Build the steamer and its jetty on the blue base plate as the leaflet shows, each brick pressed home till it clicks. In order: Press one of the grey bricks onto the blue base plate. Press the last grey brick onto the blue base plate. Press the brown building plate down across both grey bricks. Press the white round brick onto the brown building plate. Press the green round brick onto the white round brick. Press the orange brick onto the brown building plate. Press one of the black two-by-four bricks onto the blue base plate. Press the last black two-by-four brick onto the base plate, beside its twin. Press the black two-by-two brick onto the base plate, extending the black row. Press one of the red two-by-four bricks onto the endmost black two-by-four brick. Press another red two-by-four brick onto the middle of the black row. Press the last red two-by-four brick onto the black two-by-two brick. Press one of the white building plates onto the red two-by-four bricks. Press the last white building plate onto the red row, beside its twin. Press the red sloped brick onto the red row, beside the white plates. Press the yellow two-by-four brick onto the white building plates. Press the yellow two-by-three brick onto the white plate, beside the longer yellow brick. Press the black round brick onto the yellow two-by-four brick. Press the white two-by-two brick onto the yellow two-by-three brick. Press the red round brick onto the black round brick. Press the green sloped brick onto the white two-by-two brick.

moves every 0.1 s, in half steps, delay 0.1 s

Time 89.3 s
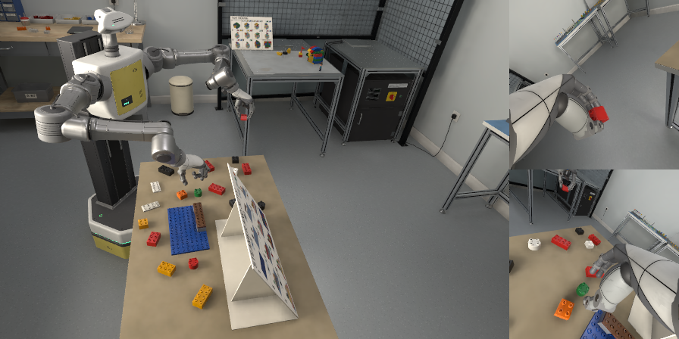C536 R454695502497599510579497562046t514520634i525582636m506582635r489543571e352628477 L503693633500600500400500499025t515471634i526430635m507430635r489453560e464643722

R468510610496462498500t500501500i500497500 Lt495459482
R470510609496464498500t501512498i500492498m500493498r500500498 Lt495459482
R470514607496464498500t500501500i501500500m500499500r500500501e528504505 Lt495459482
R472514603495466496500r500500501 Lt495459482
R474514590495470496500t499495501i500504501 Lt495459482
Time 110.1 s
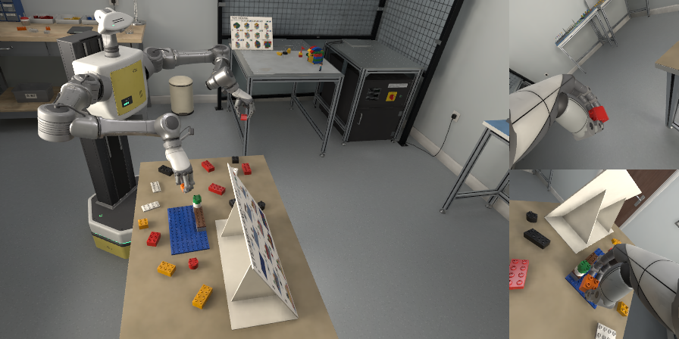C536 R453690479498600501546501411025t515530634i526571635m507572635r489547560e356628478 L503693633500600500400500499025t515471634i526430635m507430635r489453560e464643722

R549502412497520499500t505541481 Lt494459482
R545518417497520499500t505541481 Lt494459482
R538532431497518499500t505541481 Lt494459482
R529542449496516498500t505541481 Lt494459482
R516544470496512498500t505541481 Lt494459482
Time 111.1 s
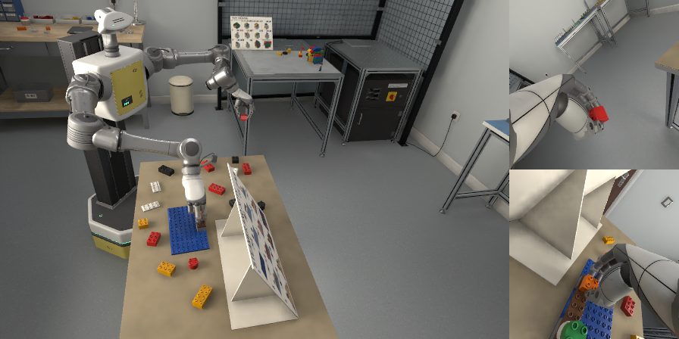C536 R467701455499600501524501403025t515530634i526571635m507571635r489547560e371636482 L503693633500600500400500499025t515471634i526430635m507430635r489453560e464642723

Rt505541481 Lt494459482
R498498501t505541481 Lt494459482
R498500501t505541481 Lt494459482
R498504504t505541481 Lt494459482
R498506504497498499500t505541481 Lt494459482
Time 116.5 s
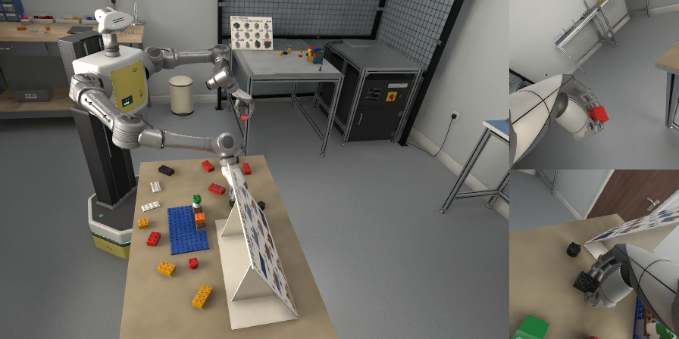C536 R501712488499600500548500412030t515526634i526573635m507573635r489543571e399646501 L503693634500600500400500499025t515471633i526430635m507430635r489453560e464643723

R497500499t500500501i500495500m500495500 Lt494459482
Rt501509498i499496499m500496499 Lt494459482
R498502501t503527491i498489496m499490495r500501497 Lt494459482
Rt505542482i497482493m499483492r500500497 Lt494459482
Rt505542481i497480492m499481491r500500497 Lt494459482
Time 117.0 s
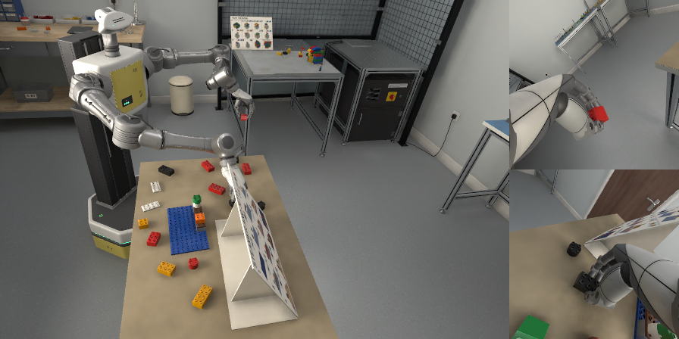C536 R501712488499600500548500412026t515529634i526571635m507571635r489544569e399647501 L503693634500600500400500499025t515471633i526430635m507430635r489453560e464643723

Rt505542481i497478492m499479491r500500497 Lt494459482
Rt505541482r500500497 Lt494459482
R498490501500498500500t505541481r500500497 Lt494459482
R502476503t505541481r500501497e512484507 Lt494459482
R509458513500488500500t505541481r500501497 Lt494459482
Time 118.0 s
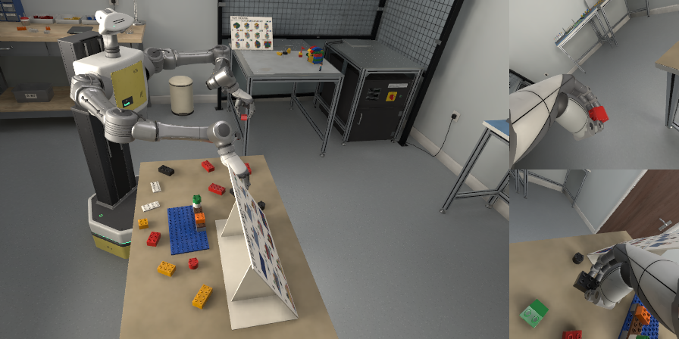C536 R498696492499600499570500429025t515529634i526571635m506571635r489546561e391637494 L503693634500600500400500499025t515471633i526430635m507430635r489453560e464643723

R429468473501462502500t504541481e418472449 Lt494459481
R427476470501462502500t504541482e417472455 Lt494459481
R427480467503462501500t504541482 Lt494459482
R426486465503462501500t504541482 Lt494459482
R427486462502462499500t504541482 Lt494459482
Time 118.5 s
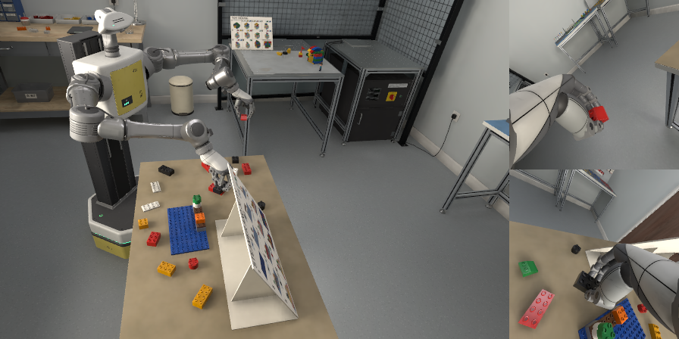C536 R481690484499600499590500456025t515529634i526571635m506571635r489547560e369630482 L503693634500600500400500499025t515471633i526430635m507430635r489453560e464643723

R425490464501462502500t504541482 Lt494459482
R427494462501462502500t504541482 Lt494459482
R427496462503462501500t504541482 Lt494459482
R427498460503462501500t503541482 Lt494459482
R427502460501462502500t503541482 Lt494459482
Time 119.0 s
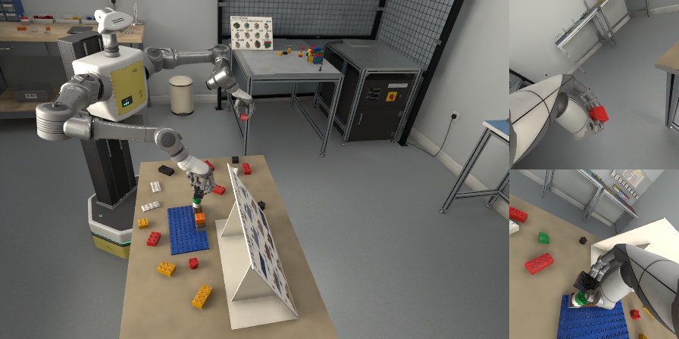C536 R462689474499600499599500489025t515529634i526571635m506571635r489547560e349626477 L503693633500600500400500499025t515471633i526430635m507430635r489453560e464643723

R431506457500462500500t503541482 Lt494459482
R432510456500462500500t503541482 Lt494459482
R439522459501464502500t503541482 Lt494459482
R448532465501468502500t503541482e486510497 Lt494459482
R464548476503478501500t503541482e501516497 Lt494459482
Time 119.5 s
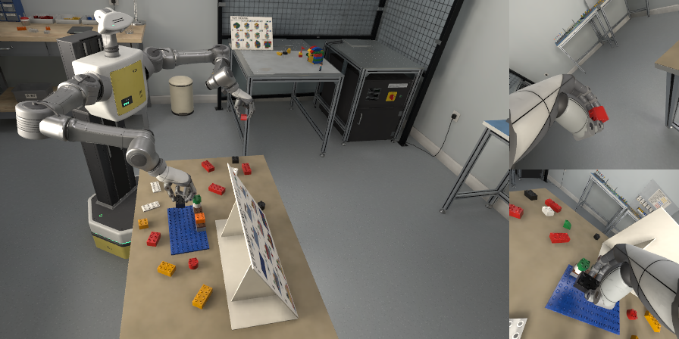C536 R447694464500600499598500521025t515529634i526571635m506571635r489547560e338626476 L503693633500600500400500499025t515471633i526430635m507430635r489453560e464643722

R482560488t503541482 Lt494459482
R496560498t503541482 Lt494459481
R499548503t503541482 Lt494459481
R499530503t503541482 Lt494459482
Rt503541482 Lt494459482
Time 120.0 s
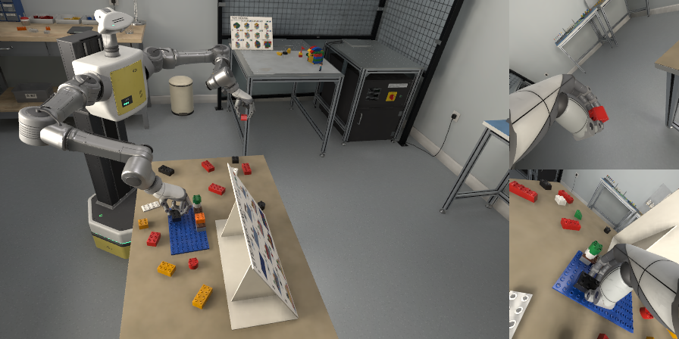C536 R445707462500600500597500525025t515529634i526571635m506571635r489547560e340631475 L503693633500600500400500499025t515471633i526430635m507430635r489453560e464643722

Rt502541482 Lt494459482
Rt502541482 Lt494459482
Rt502541482 Lt494459482
Rt502541482 Lt494459482
Rt502541482 Lt494459482
R498496504t502541482 Lt494459482
Rt502541482 Lt494459482
Rt502541482 Lt494459482
Rt502541482 Lt494459482
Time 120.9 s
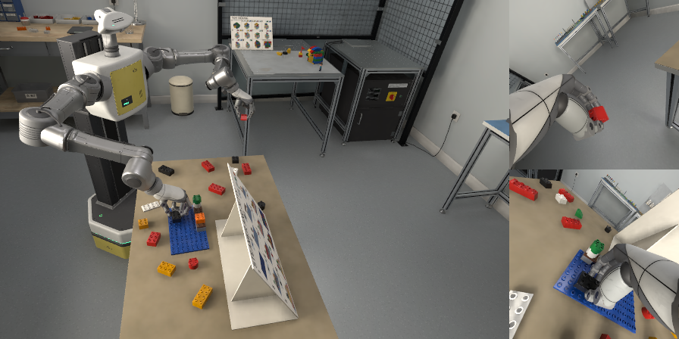C536 R445707462500600500597500525025t515529634i526571635m506571635r489547560e340631475 L503693633500600500400500499025t515471633i526430635m507430635r489453560e464643722

Rt502541482 Lt494459481
R499498503t502541482 Lt494459481
R501502502t502541482 Lt494459482
R502506499t502541482 Lt494459482
R500508500t501541482 Lt494459482
R498506501t501541482 Lt494459482
R499504503t501541482 Lt494459482
R499504503t501541482 Lt494459482
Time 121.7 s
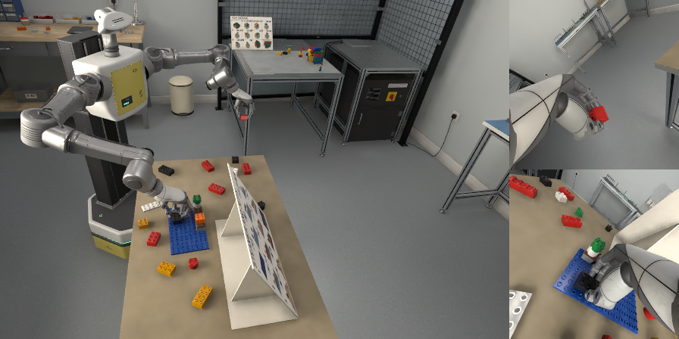C536 R445709462500600500597500525025t515529634i526571635m506571635r489547560e340633475 L503693633500600500400500499025t515471633i526430635m507430635r489453560e464643722

R498508501t501541481 Lt494459482
R498514501t501541481 Lt494459481
R498520501t501541481 Lt494459481
R498526501t501541481 Lt494459482
R498526501t501541481m500480491 Lt494459482
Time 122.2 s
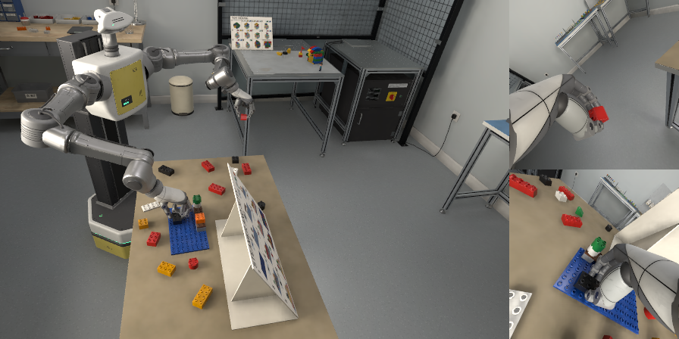C536 R445710462500600499597500525025t515529633i526570635m506571635r489547560e341633475 L503693634500600500400500499025t515471633i526430635m507430635r489453560e464643722

Rt501541482 Lt494459482
Rt505542481 Lt494459482
R497520502t505542481 Lt494459482
R497518502t503531489i498485495m498486494 Lt494459482
R497510502t501509498i499495499m499496499 Lt494459481
R497504502t500499500i500501500m501500500 Lt494459481
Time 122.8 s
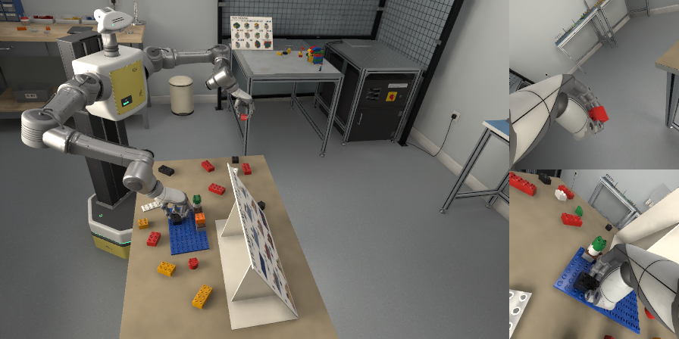C536 R445710462500600500597500524026t515528633i526570635m507571634r489547560e341634475 L503693634500600500400500499025t515471633i526430635m507430635r489453560e464643722

R497504502m501500500 Lt494459482
R497500502i500501500m500501500 Lt494459482
R497486502t500501500i500501500m500501500 Lt494459482
R496472508500498500500t500498500i500504500m500503500 Lt494459482
R490462524500490500500t499494500i500508500m500507500r500498503 Lt494459482
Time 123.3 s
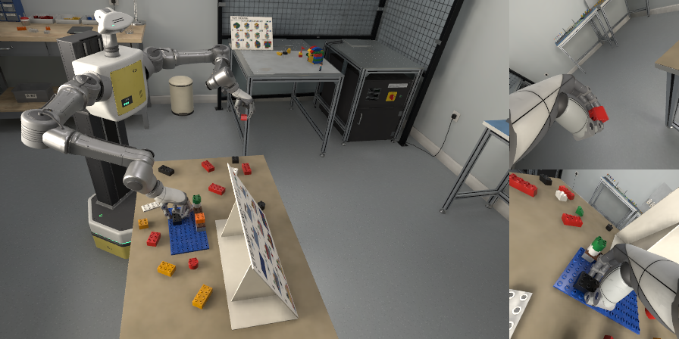C536 R445709462500600500597500525031t515526634i526573635m508573635r489547560e340632475 L503693633500600500400500499025t515471633i526430635m507430635r489453560e464643722

R481462547500482500500t499494500m499507500r500499505 Lt494459481
R472470574500474500500t499497500r500499506e484478501 Lt494459481
R467476592500468500500r500499506 Lt494459482
R464484601501466502500r500499505 Lt494459482
R461488603501466502500r500498504 Lt494459482
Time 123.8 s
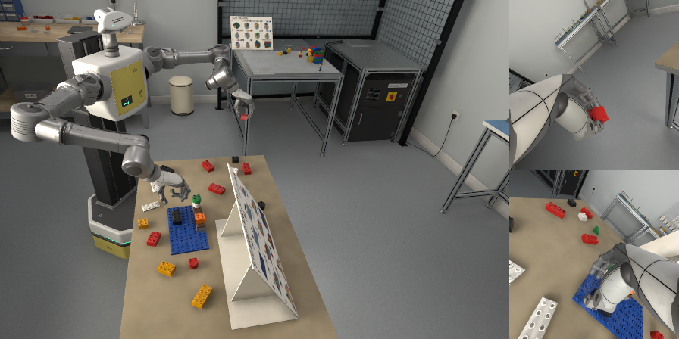C536 R438702480500600499589500546043t514521634i526580635m507580635r489545569e333627476 L503693633500600500400500499025t515471633i526430635m507430635r489453560e464643722

R459490604503466501500 Lt494459482
R460490606503464501500 Lt494459482
R460494606501464502500 Lt494459481
R462496605500464500500 Lt494459481
R461498603503466501500e506492501 Lt494459482
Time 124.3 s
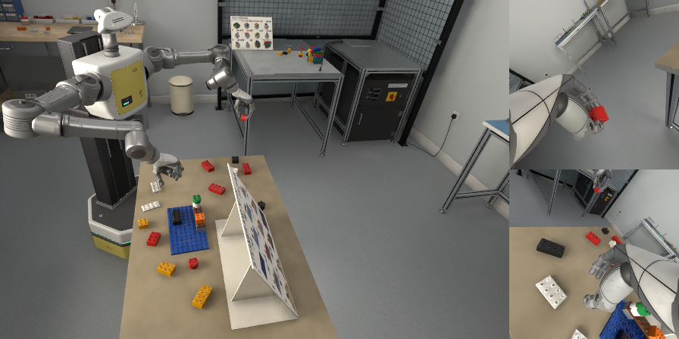C536 R429700507500600499570501571043t514521634i526580635m507580635r489543571e329625476 L503693633500600500400500499025t515471633i526430635m507430635r489453560e464643722

R462500598503468501500e510494501 Lt494459482
R467502587501470502500 Lt494459482
R472506577501474502500 Lt494459482
R478510558503480501500 Lt494459481
R485514542503484501500 Lt494459481
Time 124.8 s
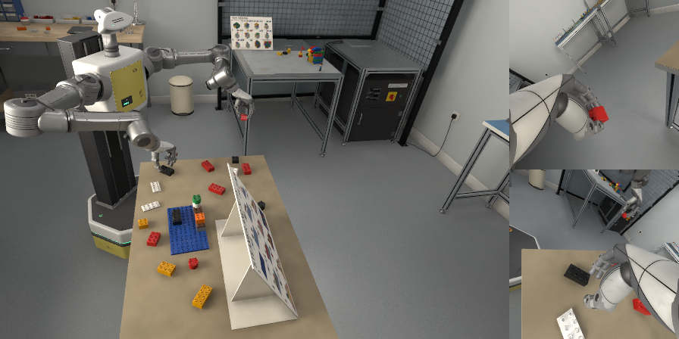C536 R421701527500600499551501586043t514521634i526580635m507580635r489543571e332625476 L503693633500600500400500499025t515471633i526430635m507430635r489453560e464643722

R491510523 Lt494459482
Lt494459482
R497498502500500500500 Lt494459482
Lt494459481
R498498501 Lt494459481
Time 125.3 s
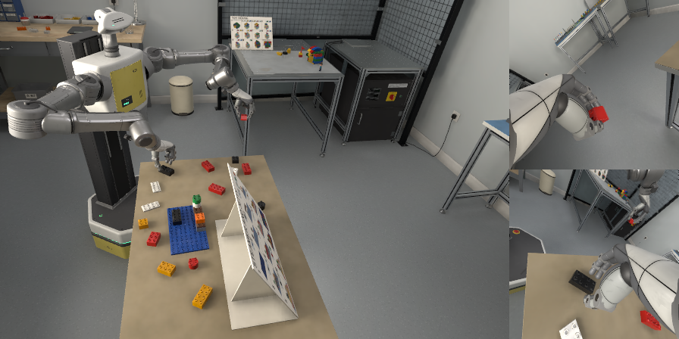C536 R420703530500600500548500588043t514521634i526580635m507580635r489543571e333626476 L503693633500600500400500499025t515471633i526430635m507430635r489453560e464643722

Lt494459482
Lt494459482
R498500501 Lt494459482
Lt494459481
Lt494459481
Lt494459482
Lt494459482
Lt494459482
R499504510 Lt494459481
R500512522 Lt494459481
R501520526 Lt494459482
R498522523 Lt494459482
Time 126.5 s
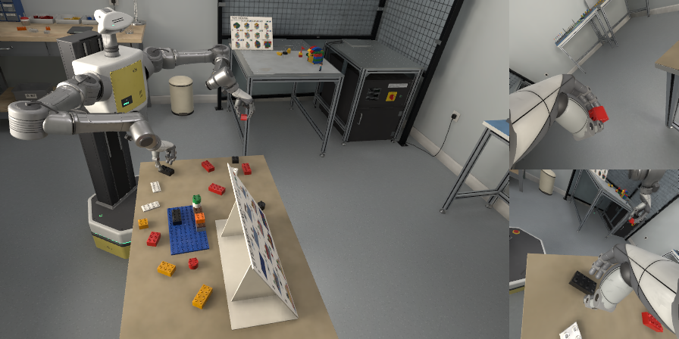C536 R420705532500600500548500588043t514521634i526580635m507580635r489543571e335628476 L503693633500600500400500499025t515471633i526430635m507430635r489453560e464643722

R497522514t500503500i500497500m500497500 Lt494459482
R499522506t501504500i500496500m500496500 Lt494459481
R498522501t501504500i500496500 Lt494459481
R498518501t501503500i500496500m500496500 Lt494459482
R498508501t500503500i500496500m500496500 Lt494459482
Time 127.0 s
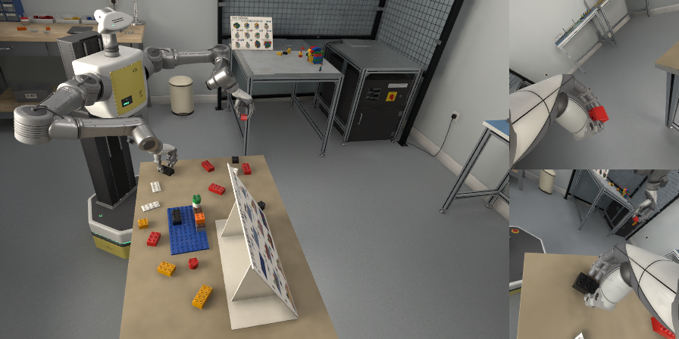C536 R420711534500600500548500588035t514525634i526576635m507576635r489543571e337631475 L503693633500600500400500499025t515471633i526430635m507430635r489453560e464643722

Rt500503500i500496500 Lt494459482
R498500501t500503500i500496500m500496500 Lt494459481
Rt500499500i500496500m500496500 Lt494459481
Rt500501500i499500500m500501500 Lt494459482
Rt502518496i498493498m499494498r500501499 Lt494459482
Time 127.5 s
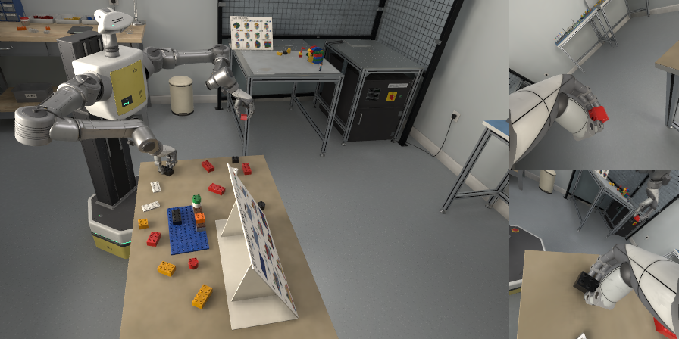C536 R420712534500600500548500588029t514525634i526571635m507571635r489543571e337631475 L503693633500600500400500499025t515471633i526430635m507430635r489453560e464643722

Rt504535488i498486495m499487494r500500497 Lt494459482
R498500501t505543481i498479492m499480491r500500497 Lt494459481
Rt505540482r500500497 Lt494459481
R500490500t505541482i497478492m499479491r500500497 Lt494459482
R501476497500502500500t505540482r500500497 Lt494459482
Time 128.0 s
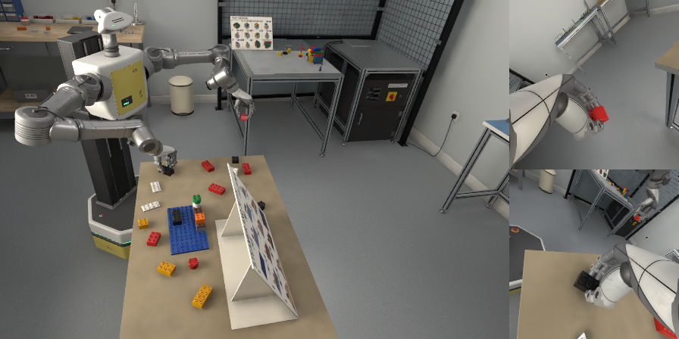C536 R420712534500600500548500588025t515530634i527571635m508572635r489544567e337631475 L503693633500600500400500499025t515471633i526430635m507430635r489453560e464643722

R507468478500508500500t505541482r500500497 Lt494459482
R515470451500514500500t505541481r500501497 Lt494459481
R524476424500520500500t505541481r500501497 Lt494459481
R530480408500526500500t505541481 Lt494459482
R531484400498528501500t505541481r500501498 Lt494459482
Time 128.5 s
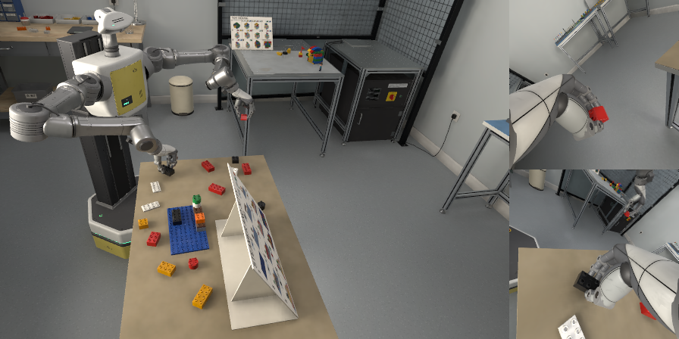C536 R424705523500600500557500582025t515530634i527571635m508572635r489544562e332628476 L503693633500600500400500499025t515471633i526430635m507430635r489453560e464643722

R532486397498526501500t505541481e496492501 Lt494459482
R532488397499526498500t505541481r500501499e503494501 Lt494459481
R534488396499526498500t505541481r500501499 Lt494459481
R534490396498526501500t505541481 Lt494459482
R535492397498528501500t505541481 Lt494459482
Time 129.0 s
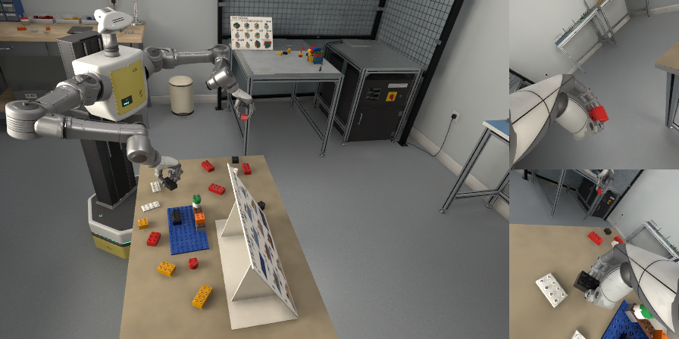C536 R433702496500600501575500566025t515530634i527571635m508572635r489546560e333627476 L503693633500600500400500499025t515471633i526430635m507430635r489453560e464643722

R535492397497528499500t505541481 Lt494459482
R532494397497526499500t505541481 Lt494459482
R532494397497526499500t505541481 Lt494459482
R534496396497528499500t505541481m497478490e543516500 Lt494459482
R534498400497526499500t505541481e550512503 Lt494459482
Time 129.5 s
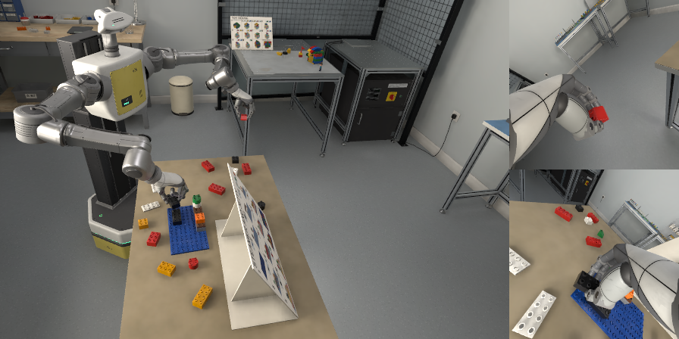C536 R442701469499600501589500547025t515530634i527571635m508572635r489546560e340631475 L503693633500600500400500499025t515471633i526430635m507430635r489453560e464643722

R532500404497526499500t505541481 Lt494459482
R528506416497524499500t505541481 Lt494459482
R524512431497520499500t505541481 Lt494459482
R516522456497514499500t505541481 Lt494459482
R507528481t505541481 Lt494459482
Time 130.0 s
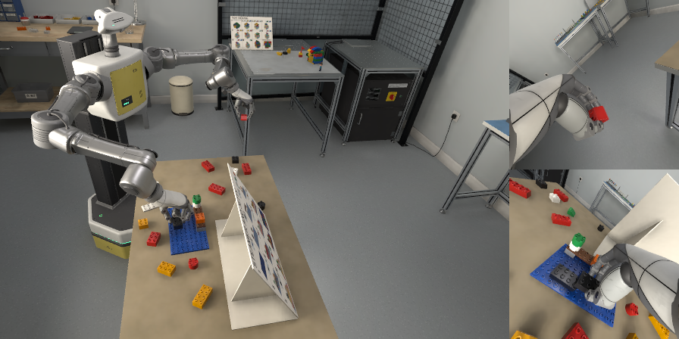C536 R449703447499600501596500528025t515530634i526571635m506571635r489546560e351635476 L503693633500600500400500499025t515471633i526430635m507430635r489453560e464643722

R499524498t505541481 Lt494459482
R497510502t505541481 Lt494459482
Rt505541481 Lt494459482
R499498503t505541481 Lt494459482
Rt504541481 Lt494459482
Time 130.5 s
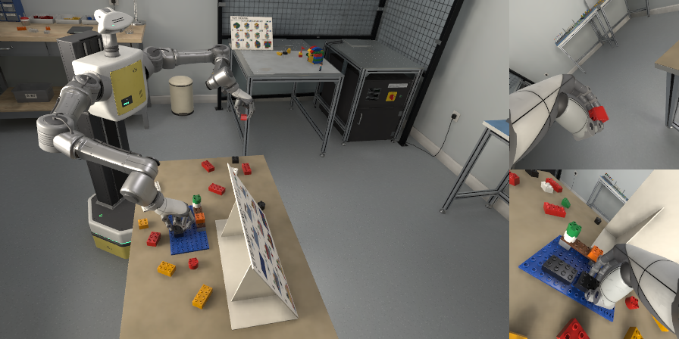C536 R450707445499600500597500526025t515530634i526571635m506571635r489546560e351637476 L503693633500600500400500499025t515471633i526430635m507430635r489453560e464643722

R497502507499500498500t504541481 Lt494459482
R493504512497498499500t504541481i496478492 Lt494459482
R493506512497498499500t504541481 Lt494459482
R498504508t504541481 Lt494459482
R498504504t504541482m500479491 Lt494459482
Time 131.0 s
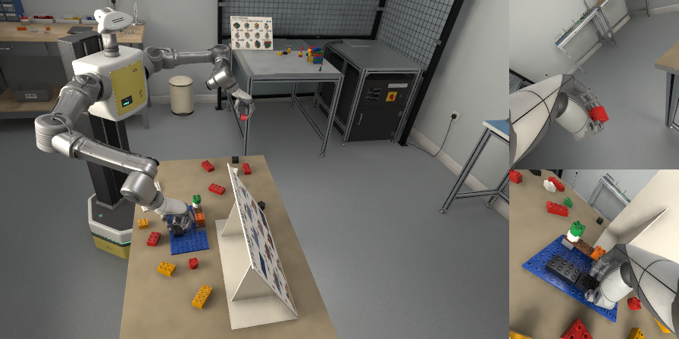C536 R449709447500600499596500527025t515530634i525571635m506571635r489546560e350637476 L503693633500600500400500499025t515471633i526430635m507430635r489453560e464643722

R499504503t504541482 Lt494459482
R499506503t504541482 Lt494459482
R499512503t504541481 Lt494459482
R499518503t504541481 Lt494459482
R498526501t504541481 Lt494459482
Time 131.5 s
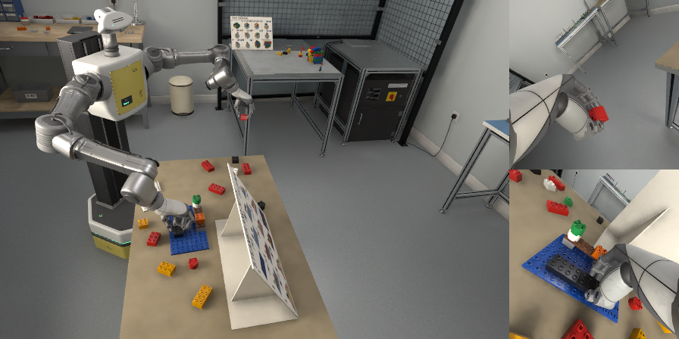C536 R449710447500600498596500527025t515530634i525571635m508571635r489546560e350638476 L503693634500600500400500499025t515471633i526430635m507430635r489453560e464643722

R497528502t504541481 Lt494459482
Rt504541481 Lt494459482
Rt505542481m498480491 Lt494459482
Rt505542481 Lt494459482
Rt505540483i498480493m498481492 Lt494459482
R498516501t502520494i499490497m499491497 Lt494459482
R498506501t500499500i499500500m501500500 Lt494459482
R497502502i499501500 Lt494459482
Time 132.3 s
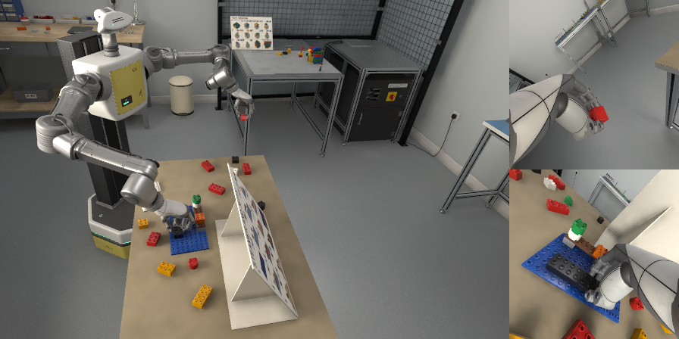C536 R449711447500600498596500527026t515528634i525571635m507571634r489546560e350639476 L503693634500600500400500499025t515471633i526430635m507430635r489453560e464643722

Ri500501500m501501500 Lt494459482
R496492501t500501500i500501500m500501500 Lt494459482
R497476502t500500499i500502500m500502500 Lt494459482
R502454511t499496499i500506500m500505500r500500501e501478502 Lt494459482
R507434524500502500500t499493500i501509500m499508500r500498505e497466502 Lt494459482
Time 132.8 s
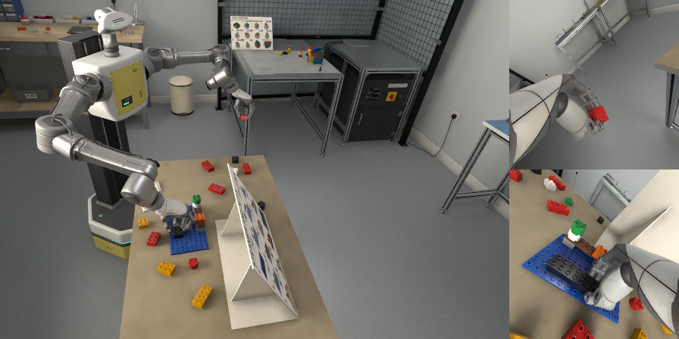C536 R449708447500600499596500527031t515526633i525573635m508573635r489546560e349636476 L503693633500600500400500499025t515471633i526430635m507430635r489453560e464643722

R516428549t499495501i501507501m499506501r500497507e495462503 Lt494459482
R525434577500504500500i500502501r500498507e499462503 Lt494459482
R534446598500504500500i500499500r500499506e505466504 Lt494459482
R537458605502504499500t500501500r500500504e511474505 Lt494459482
R540468610502504499500 Lt494459482
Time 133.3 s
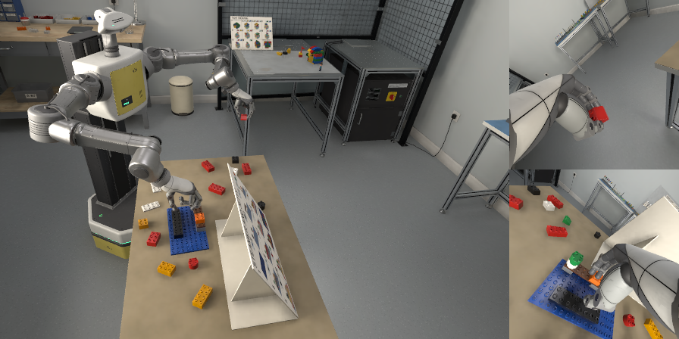C536 R455693463500600499597500524043t514520634i525580635m507580636r489543570e347626477 L503693633500600500400500499025t515471633i526430635m507430635r489453560e464643722

R541476612 Lt494459482
R540480613500504500500 Lt494459482
R538486611 Lt494459482
R540488613502504499500e548496511 Lt494459482
R540494613502504499500e555498514 Lt494459482
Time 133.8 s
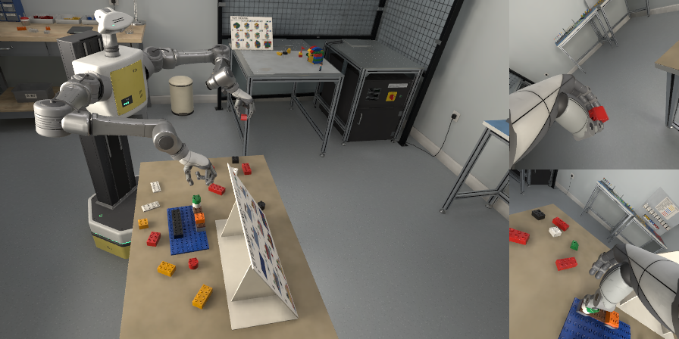C536 R466688492500600499598501521043t514521634i525580635m507580636r489543571e355624479 L503693633500600500400500499025t515471633i526430635m507430635r489453560e464643722

R540496613502504499500e562502517 Lt494459482
R540500613500504500500 Lt494459482
R541502612 Lt494459482
R540506613500504500500 Lt494459482
R540508613502504499500 Lt494459482
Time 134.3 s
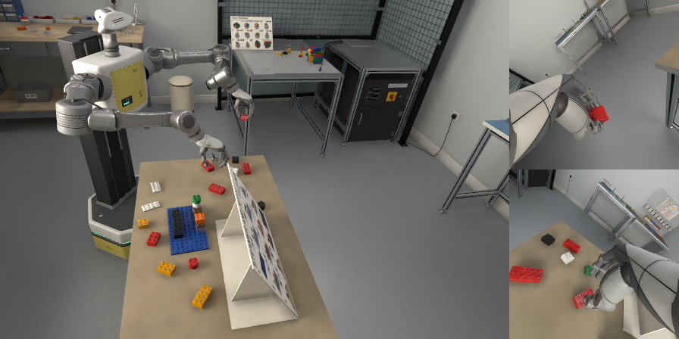C536 R477688520499600499598501517043t514521634i525580635m507580636r489543571e372626484 L503693633500600500400500499025t515471633i526430635m507430635r489453560e464643722

R538512611501504497500e581520538 Lt494459482
R539520609e581522542 Lt494459482
R537526605500504500500e583528548 Lt494459482
R533534596e576536548 Lt494459482
R526540581502504499500e563540544 Lt494459482
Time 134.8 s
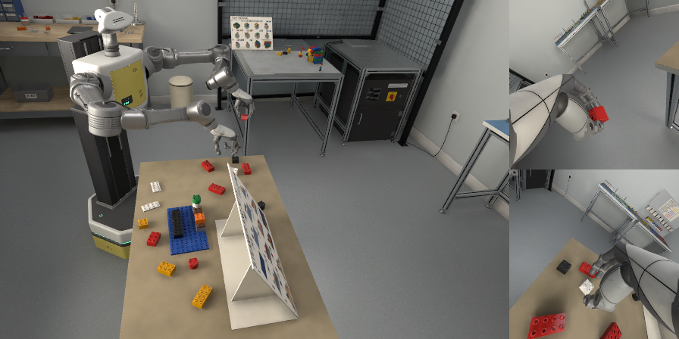C536 R487693548499600499599501514043t514521634i525580635m507580636r489543571e391632494 L503693634500600500400500499025t515471633i526430635m507430635r489453560e464643722

R518542560e543536532 Lt494459482
R510542537501502497500 Lt494459482
R504532517 Lt494459482
R501514504 Lt494459482
Lt494459482
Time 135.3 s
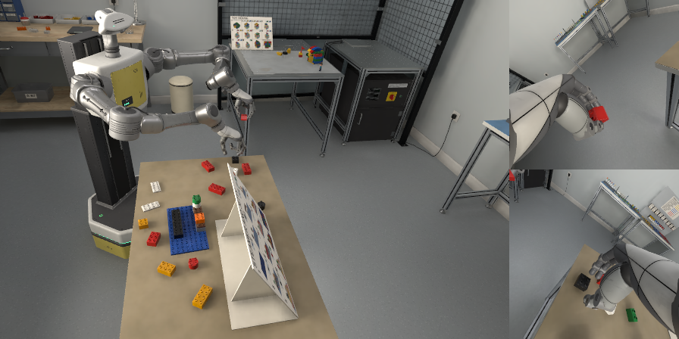C536 R491703560500600500599500512043t514521634i525580635m507580636r489543571e398638499 L504693634500600500400500499025t515471633i526430635m507430635r489453560e464643722

Lt494459482
Lt494459482
Lt494459482
Lt494459482
R496496498 Lt494459482
Lt494459482
Lt494459482
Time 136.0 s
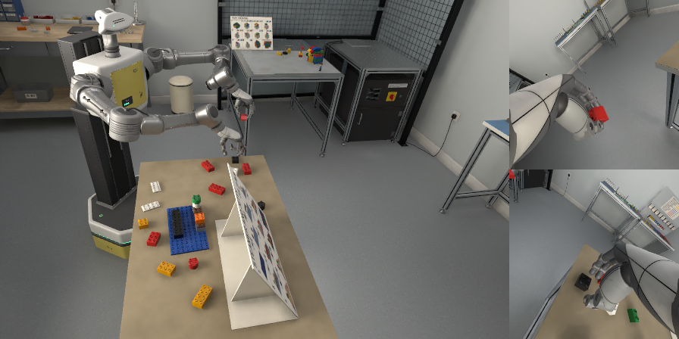C536 R491703559500600500599500512043t514521634i525580635m507580636r489543571e398639499 L503693634500600500400500499025t515471633i526430635m507430635r489453560e464643723

Lt494459482
Lt494459482
R501500502 Lt494459482
R510508508 Lt494459482
R518516512500498500500 Lt494459482
R518522512 Lt494459482
R513522508t500502500i500499500m499497499 Lt494459482
